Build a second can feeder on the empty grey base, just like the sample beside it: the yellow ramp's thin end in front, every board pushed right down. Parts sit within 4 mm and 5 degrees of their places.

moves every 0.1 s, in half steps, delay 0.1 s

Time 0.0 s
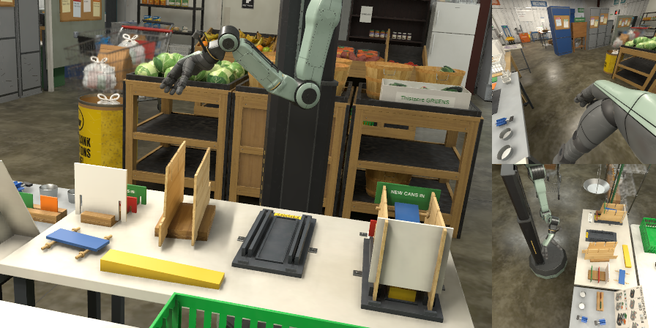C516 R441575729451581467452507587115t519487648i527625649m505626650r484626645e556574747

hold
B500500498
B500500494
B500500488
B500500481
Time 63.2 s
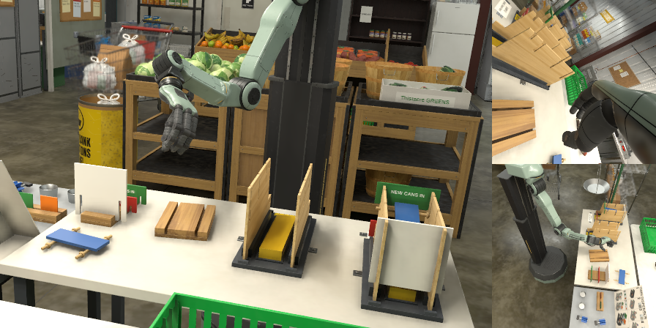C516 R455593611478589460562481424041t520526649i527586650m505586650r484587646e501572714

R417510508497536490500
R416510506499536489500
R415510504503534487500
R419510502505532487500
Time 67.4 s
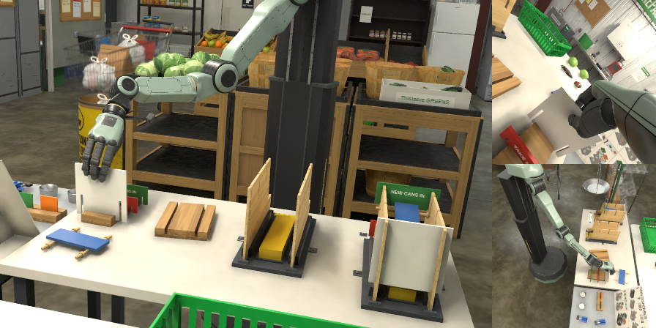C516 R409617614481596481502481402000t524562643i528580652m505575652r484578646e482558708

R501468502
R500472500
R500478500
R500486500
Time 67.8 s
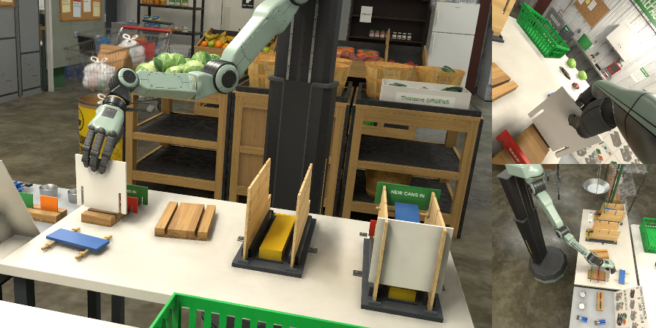C516 R409610614481596481502481402000t524562642i528581652m505575652r484578646e482559708

hold
hold
hold
R513492496498498501500
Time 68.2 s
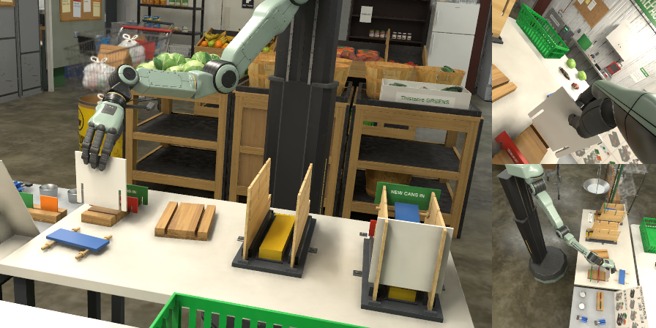C516 R409609614481596482502482402000t524562642i528581652m505575652r484578646e482559708

R528484488495498503500
R543476483492500502500
R556468479490500503500
R572462473488498504500
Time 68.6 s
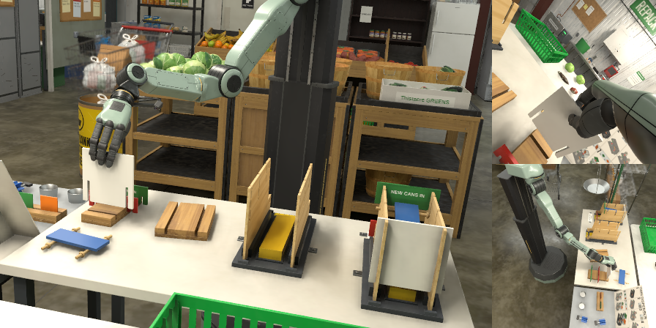C516 R416605611480595477503477403000t524562642i528581652m505575652r484578646e486562709

R582456468487498504500
R588454465486498503500
R588452465487498502500
R590450464489496501500
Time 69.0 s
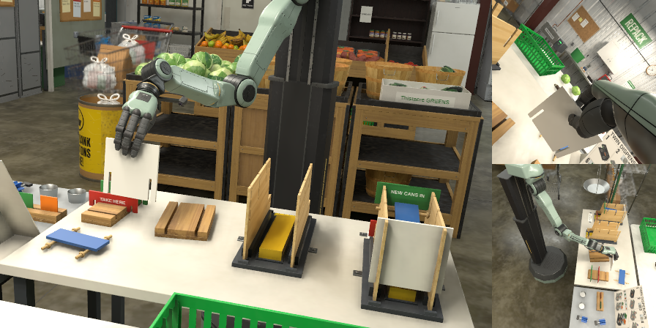C516 R435595604477592467505468406000t524562642i528581652m505575652r484578646e498570712

R590452464488496499500
R587452464490498498500
R587452464492498497500
R588450461493496495500
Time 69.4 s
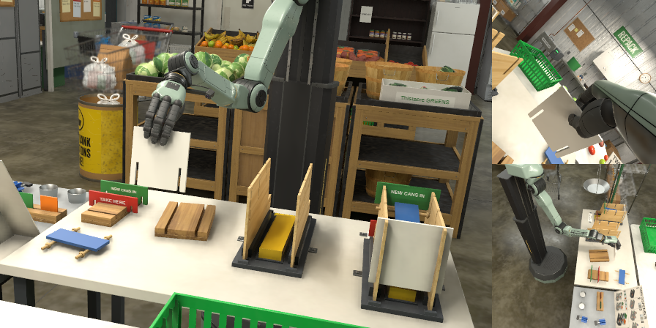C516 R454583595478589460506460408000t524562642i528581652m505575652r484578646e507574712

R588450461495496494500
R586450462496498496500
R588450461497498495500
R590452460500496496500
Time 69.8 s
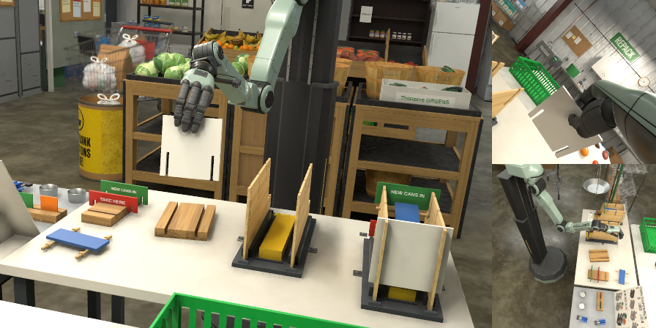C516 R474573587482588457506457410000t524562642i528581652m505575652r484578646e513573707

R590458457503496496500
R592468456505498497500
R596474455508498498500
R599482456512496501500
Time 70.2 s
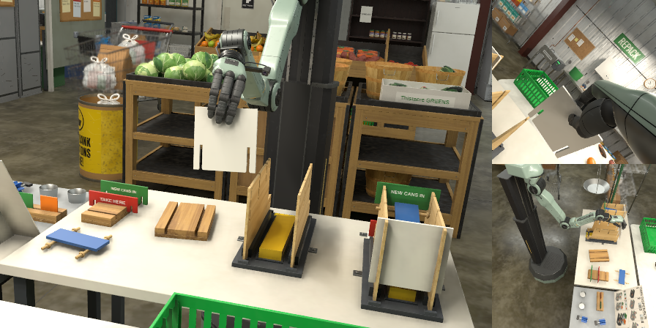C516 R495564577485590459507460409000t524562642i528581652m505575652r484578646e518570699

R597488456514496502500
R587492459515498504500
R575494463515500504500
R561498470513500503500
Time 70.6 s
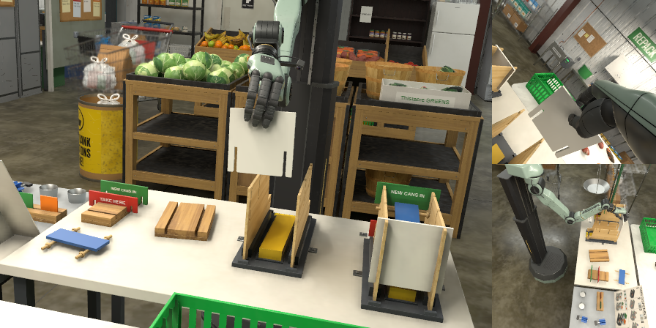C516 R515562568484594469509471405000t524562642i528581652m505575652r484578646e526563687

R547504477508498503500
R528512488
R512516496502500499500
hold
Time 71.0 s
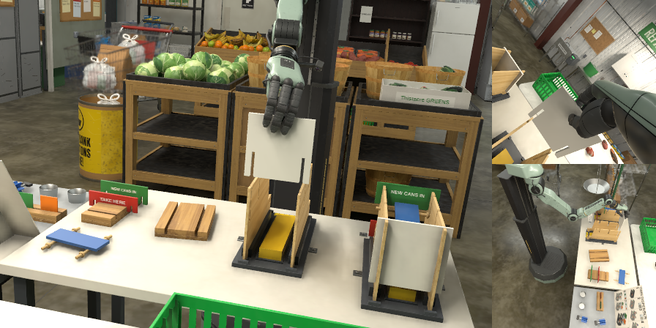C516 R524564564482595475510477403000t524562642i528581652m505575652r484578646e532559681

R500502500500500500500
hold
hold
R499506498
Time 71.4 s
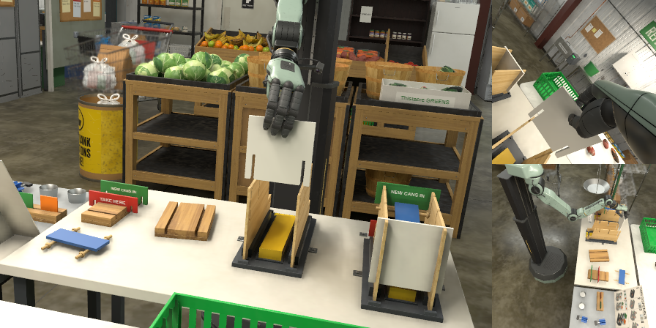C516 R524565564482595476510477403000t524562642i528581652m505575652r484578646e532559681

R498514496
R498516496
R499516498
R500516500
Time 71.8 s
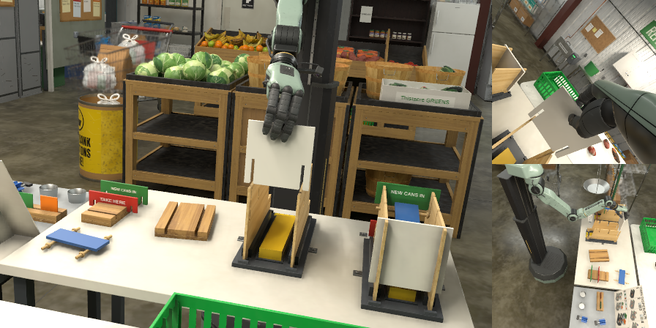C516 R524568563482595476510477403000t524562642i528581652m505575652r484578646e532559682

R498518501
R498524501
R500534500
R500540500
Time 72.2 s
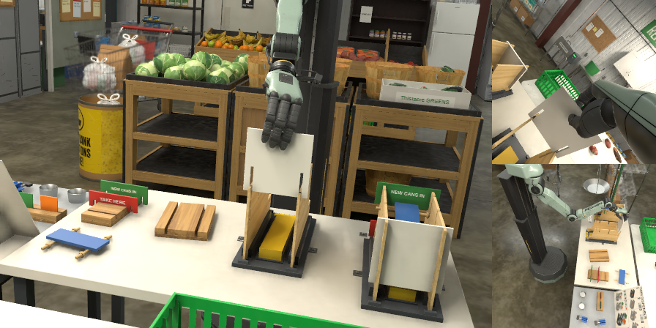C516 R524573563482595476510477403000t524562642i528581652m505575652r484578646e532561683

R501540502
R501532502
R500520500
R500510500
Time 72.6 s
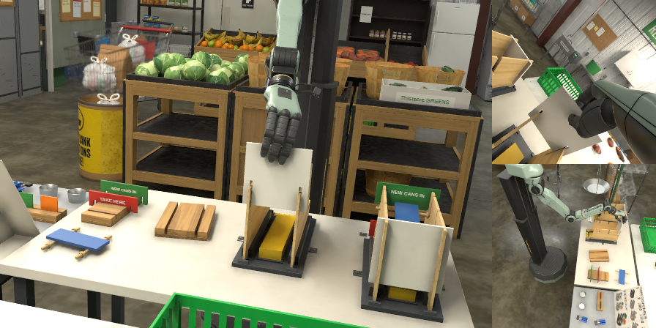C516 R524581563482595476510477403000t524562642i528581652m505575652r484578646e532563686

hold
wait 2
R500500500
R501504502
R501508502
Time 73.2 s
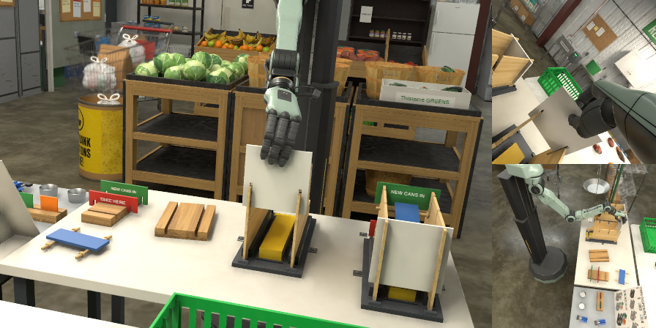C516 R524582563482595476510477403000t524562642i528581652m505575652r484578646e532563686

R500510500
R500510500
R501510502
R501508502
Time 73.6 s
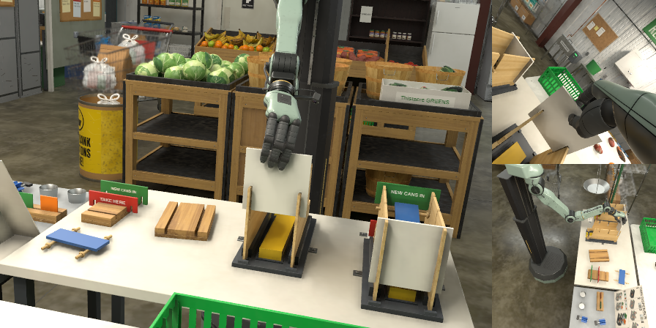C516 R524584563482595476510477403000t524562642i528581652m505575652r484578646e532564687

R500504500
hold
hold
hold
hold
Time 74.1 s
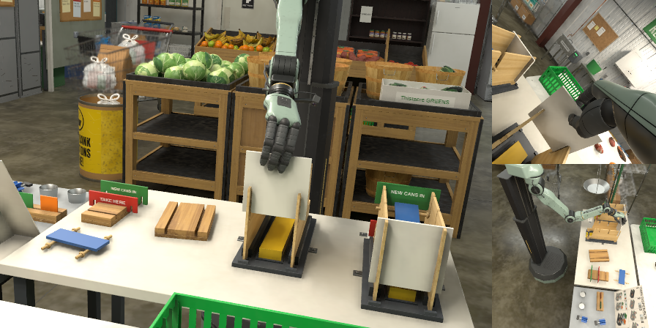C516 R524586563482595476510477403000t524563642i528581652m505575652r484578646e532564688

R500514500
R500530500
R498544501
R500552500
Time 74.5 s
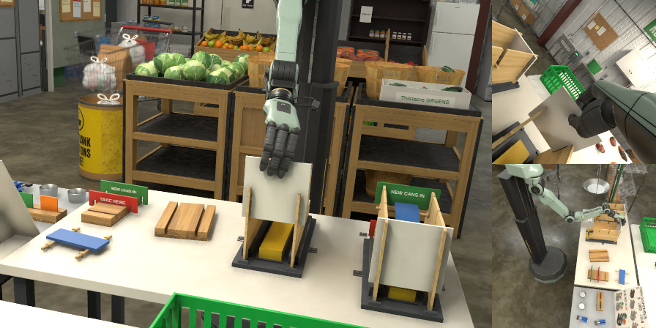C516 R524590563482595476510477403000t524563642i528581652m505575652r484578646e532565688

R501556502
R501554502
R501544502
R500530500
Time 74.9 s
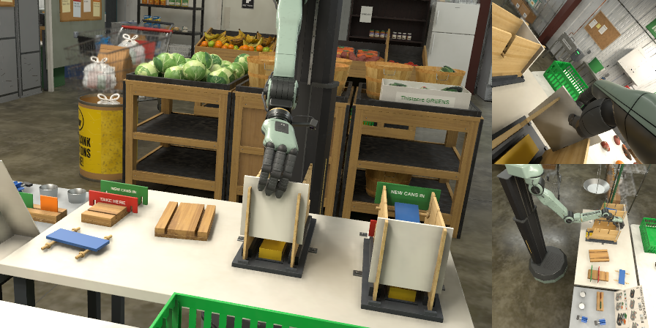C516 R524602563482595476510477403000t524563642i528581652m505575652r484578646e533566691

R500522500
R498518501
R499510503
hold
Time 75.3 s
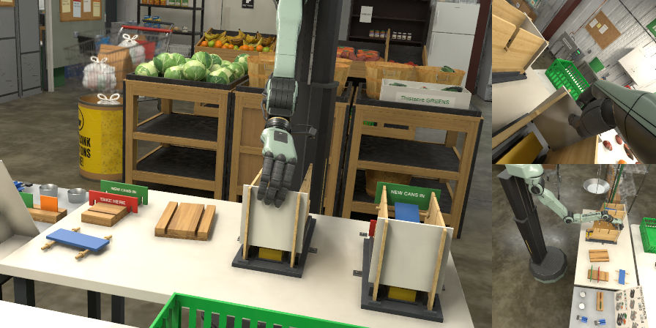C516 R524607563482595475510477403000t524563642i528581652m505575652r484578646e533567691

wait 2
R500500500t499501499i500491498m501493497
Rt500499500i500499500m500499500
R500500500i500501500m500501500r500501500
hold
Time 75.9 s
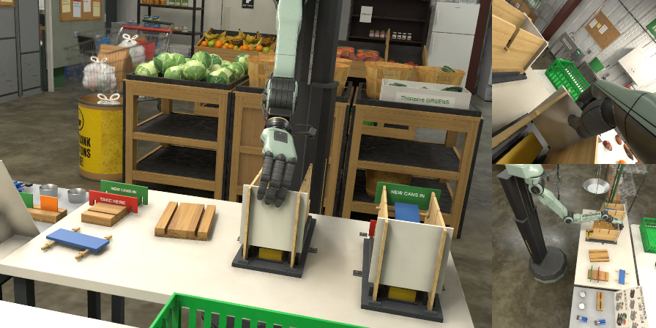C516 R524607563482595475510477403000t525560643i528581652m505575652r484578646e533567691

Rt500501500i500501500m500501500r500502500
Rt499500500i500501500m500501500r500502500
Rt499494500i500504499m500504499r500505500
Rt497479504i500504498m500506498r500508500
R502494499t497483504i500497498m500498498r500501500
